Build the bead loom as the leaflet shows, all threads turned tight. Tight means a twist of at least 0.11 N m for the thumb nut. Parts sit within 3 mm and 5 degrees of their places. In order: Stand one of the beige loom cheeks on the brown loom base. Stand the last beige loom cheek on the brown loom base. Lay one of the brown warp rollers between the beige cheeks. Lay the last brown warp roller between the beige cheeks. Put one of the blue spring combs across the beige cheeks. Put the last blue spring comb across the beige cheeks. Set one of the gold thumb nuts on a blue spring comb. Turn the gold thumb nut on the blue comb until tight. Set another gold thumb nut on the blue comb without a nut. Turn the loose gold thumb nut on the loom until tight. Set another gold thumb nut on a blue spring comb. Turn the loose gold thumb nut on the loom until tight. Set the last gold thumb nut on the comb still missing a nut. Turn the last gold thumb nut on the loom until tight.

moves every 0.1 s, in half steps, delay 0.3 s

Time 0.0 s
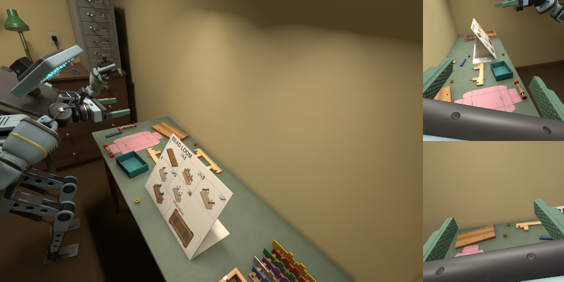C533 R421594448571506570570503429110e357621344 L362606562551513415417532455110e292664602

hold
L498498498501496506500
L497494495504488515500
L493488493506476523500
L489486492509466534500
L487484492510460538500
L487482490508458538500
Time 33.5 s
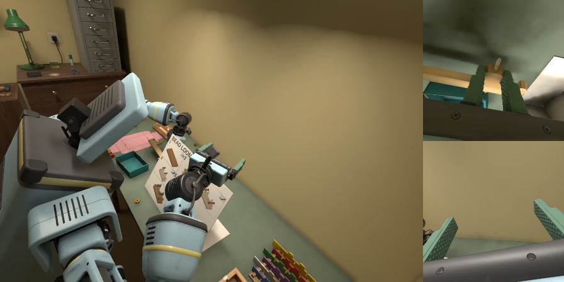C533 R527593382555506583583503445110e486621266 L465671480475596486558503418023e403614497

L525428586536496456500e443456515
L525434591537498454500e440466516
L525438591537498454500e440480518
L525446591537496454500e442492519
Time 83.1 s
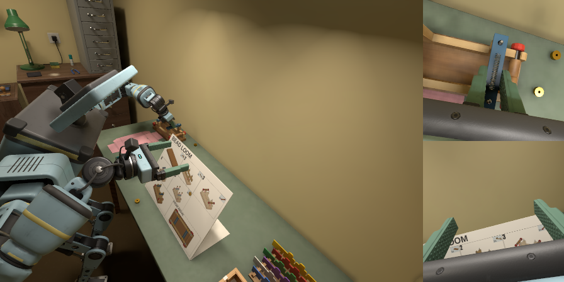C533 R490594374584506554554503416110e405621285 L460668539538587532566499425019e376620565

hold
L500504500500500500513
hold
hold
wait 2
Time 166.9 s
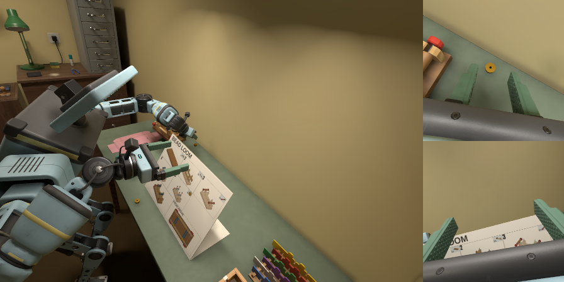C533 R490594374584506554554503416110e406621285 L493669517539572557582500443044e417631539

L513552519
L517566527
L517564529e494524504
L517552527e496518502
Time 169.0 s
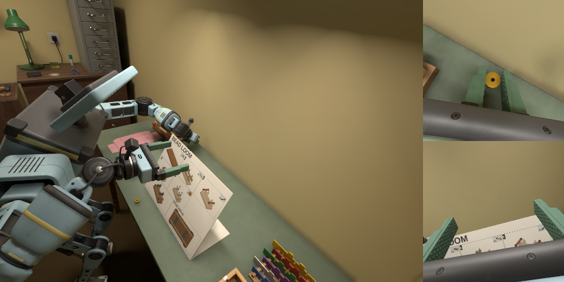C533 R490594374584506554554503416110e406621285 L497678527540572557581500442021e414635542

L440420543500506502500e436464549
L434426547500508502500e430466547
L429436554500508500500e418474550
L425446556500508500500
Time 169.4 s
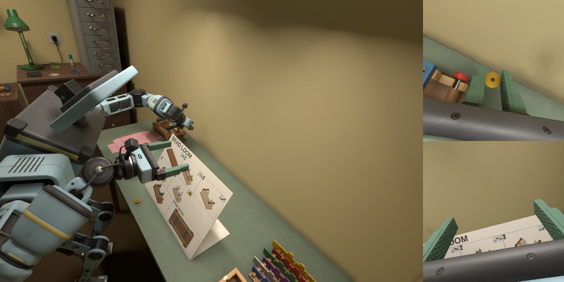C533 R490594374584506555554503416110e406621285 L485659536543572554578500438021e401627553

L419460558500510502500
L415474560500510502500
L415494562500510500500
L419514560500510500500
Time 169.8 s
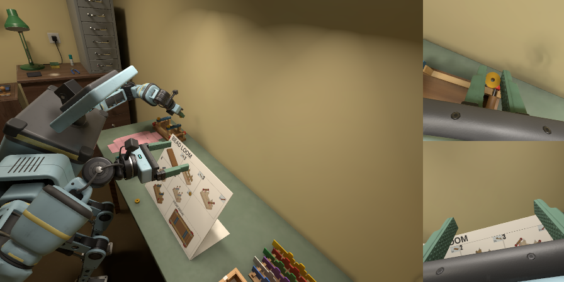C533 R490594374584506555554503416110e406621285 L468647548547572551574500432021e381623564

L421534558500510500500
L430546551502508500500
L456548534
L483544513500502500500
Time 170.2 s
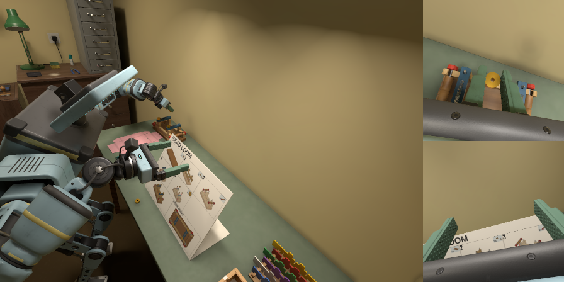C533 R490594374584506555555503416110e406621285 L450650561551572547568500427021e356628570

L496526502
hold
L500500500
hold
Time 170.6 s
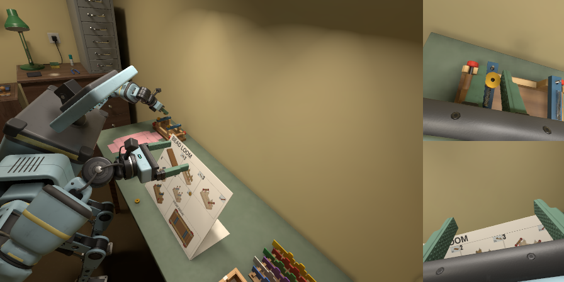C533 R490594374584506554554503416110e406621285 L444658565552572546566500425021e345630569

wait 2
L506500506
L515502513
L523504519498502500500
L527504523
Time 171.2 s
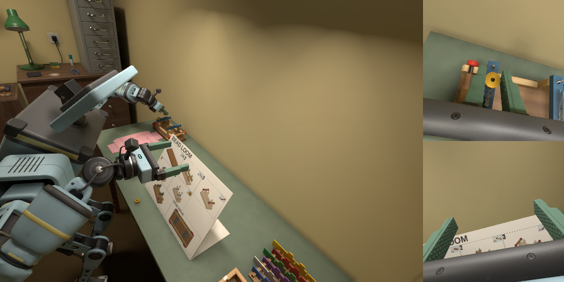C533 R490594374584506554554503416110e406621285 L444658566552572546566500425021e346630570

L521508517
L510512508
L502516502
L498516500
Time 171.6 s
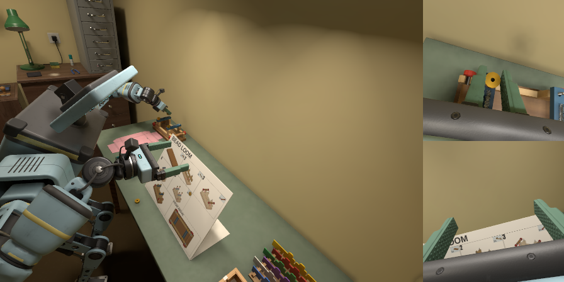C533 R490594374584506554554503416110e406621285 L449660570552572545566500425021e349631570

L498514498
L500510500
hold
hold
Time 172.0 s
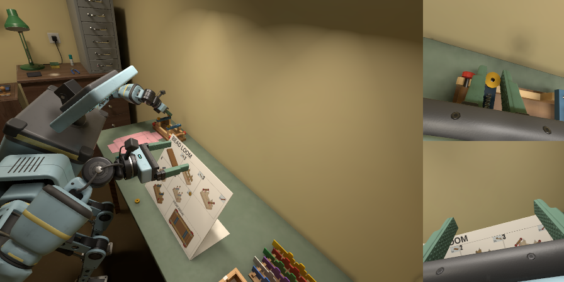C533 R490594374584506554554503416110e406621285 L449663570552572545566500425021e348631570

hold
L500504500500500500511
hold
hold
hold
